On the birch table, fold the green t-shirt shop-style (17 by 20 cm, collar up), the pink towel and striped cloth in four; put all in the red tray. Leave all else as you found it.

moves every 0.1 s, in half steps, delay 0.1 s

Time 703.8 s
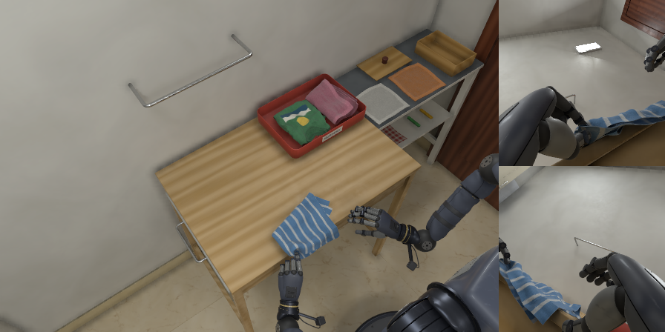C555 R565808405410533529469406510070t515506625i521591626m504591625r488592622l472593608e663759423 L514812381505518598490598483000t515458622i516444624m507455563r490457556l478458551e534780275

R500526494503510521500t500502500i500499500m500498500
R498526493501510521500t500501500i500498500r500498500
R493524494501510519500t500506500i500496500m500498500r500498500l500499500
R492524492500510516500t500500499i500499500m500498500r500498500l500499500
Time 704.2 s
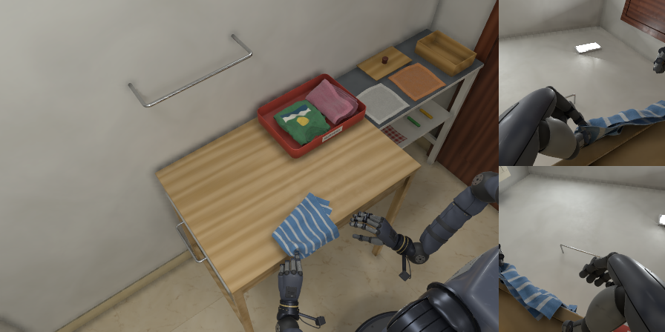C555 R564813404408519536484402511065t515508625i521588625m504589625r488590622l473589609e658769413 L514812381505518598490598483000t515458622i516444624m507455563r490457556l478458551e534780275

R490522491500508515500t500504500i500499500m500498500r500498500
R488522489501508513500t500498500
R491514494500506508500
hold
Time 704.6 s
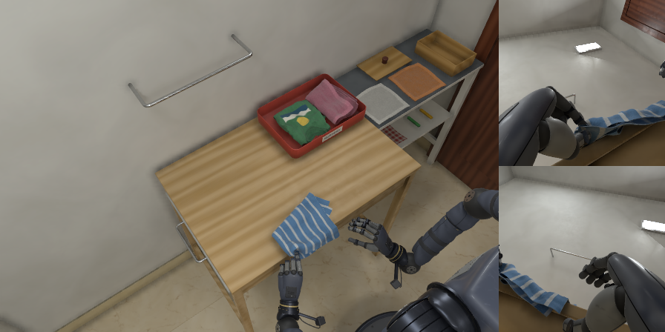C555 R562816402409512540492401511065t515508625i521588625m504587625r488588622l474586610e653776405 L514812381505518598490598483000t515458622i516444624m507455563r490457556l478458551e534780275

hold
R502500501t500499500
hold
hold
